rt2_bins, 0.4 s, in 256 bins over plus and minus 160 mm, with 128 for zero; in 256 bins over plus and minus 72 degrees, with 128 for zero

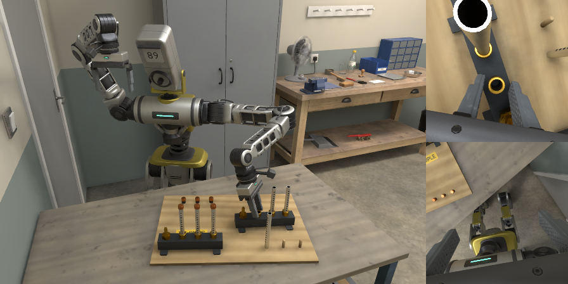R 324 -108 473, 0 0 -100, 0 -100 0, 110. L 424 412 75, 11 31 -94, 95 -32 1, 34. Base. Camera 1322 394 770, -89 -14 -43, -15 99 -1

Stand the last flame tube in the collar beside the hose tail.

0 128 128 128 128 128 128 0 152 136 174 115 132 141 192 128 128 128
